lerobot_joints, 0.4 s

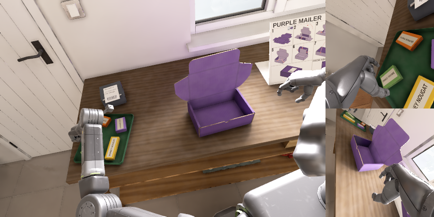R joints 51 95 -37 129 97 -48 -2, 404 -299 146, 11 7 -99, 79 60 13, 33, tips 15 14 124, 15 80 125, 6 44 74, -10 40 66, -21 39 60. L joints 70 51 -46 70 30 -86 39, 606 531 68, -16 21 -97, -79 -61 0, 53, tips 15 0 125, 15 -93 125, 7 -44 74, -10 -41 66, -22 -39 59. Torso joints 196. Base. Camera 37 274 770, 65 -12 -75, -33 -93 -14
{"right_j1.pos": 50.7, "right_j2.pos": 94.7, "right_j3.pos": -36.6, "right_j4.pos": 129.1, "right_j5.pos": 97.0, "right_j6.pos": -47.8, "right_j7.pos": -1.5, "right_grip.pos": 35, "right_thumb_x.pos": 14.8, "right_thumb_y.pos": 13.7, "right_thumb_z.pos": 124.2, "right_index_x.pos": 14.9, "right_index_y.pos": 80.2, "right_index_z.pos": 125.2, "right_middle_x.pos": 5.8, "right_middle_y.pos": 43.9, "right_middle_z.pos": 74.1, "right_ring_x.pos": -9.7, "right_ring_y.pos": 40.3, "right_ring_z.pos": 66.0, "right_little_x.pos": -21.4, "right_little_y.pos": 38.6, "right_little_z.pos": 59.6, "left_j1.pos": 70.2, "left_j2.pos": 51.4, "left_j3.pos": -46.3, "left_j4.pos": 70.5, "left_j5.pos": 30.4, "left_j6.pos": -85.5, "left_j7.pos": 39.4, "left_grip.pos": 55, "left_thumb_x.pos": 15.0, "left_thumb_y.pos": -0.5, "left_thumb_z.pos": 124.5, "left_index_x.pos": 15.4, "left_index_y.pos": -92.9, "left_index_z.pos": 125.3, "left_middle_x.pos": 6.6, "left_middle_y.pos": -43.6, "left_middle_z.pos": 73.7, "left_ring_x.pos": -10.2, "left_ring_y.pos": -40.5, "left_ring_z.pos": 65.9, "left_little_x.pos": -21.8, "left_little_y.pos": -38.7, "left_little_z.pos": 59.1, "t1.pos": 196.2, "forward.pos": 0.0, "left.pos": 0.0, "turn_left.pos": 0.0}

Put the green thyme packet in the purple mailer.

{"right_j1.pos": 50.7, "right_j2.pos": 94.8, "right_j3.pos": -36.6, "right_j4.pos": 129.2, "right_j5.pos": 97.1, "right_j6.pos": -47.6, "right_j7.pos": -1.6, "right_grip.pos": 35, "right_thumb_x.pos": 14.9, "right_thumb_y.pos": 14.3, "right_thumb_z.pos": 124.9, "right_index_x.pos": 14.9, "right_index_y.pos": 80.0, "right_index_z.pos": 125.1, "right_middle_x.pos": 5.8, "right_middle_y.pos": 44.0, "right_middle_z.pos": 74.2, "right_ring_x.pos": -9.7, "right_ring_y.pos": 40.3, "right_ring_z.pos": 66.1, "right_little_x.pos": -21.3, "right_little_y.pos": 38.5, "right_little_z.pos": 59.7, "left_j1.pos": 66.8, "left_j2.pos": 50.5, "left_j3.pos": -46.6, "left_j4.pos": 69.7, "left_j5.pos": 28.9, "left_j6.pos": -82.8, "left_j7.pos": 42.0, "left_grip.pos": 45, "left_thumb_x.pos": 14.9, "left_thumb_y.pos": -7.0, "left_thumb_z.pos": 124.5, "left_index_x.pos": 15.4, "left_index_y.pos": -83.5, "left_index_z.pos": 125.3, "left_middle_x.pos": 6.6, "left_middle_y.pos": -43.4, "left_middle_z.pos": 73.6, "left_ring_x.pos": -10.3, "left_ring_y.pos": -40.4, "left_ring_z.pos": 65.1, "left_little_x.pos": -21.5, "left_little_y.pos": -38.7, "left_little_z.pos": 59.2, "t1.pos": 196.2, "forward.pos": 0.0, "left.pos": 0.0, "turn_left.pos": 0.0}
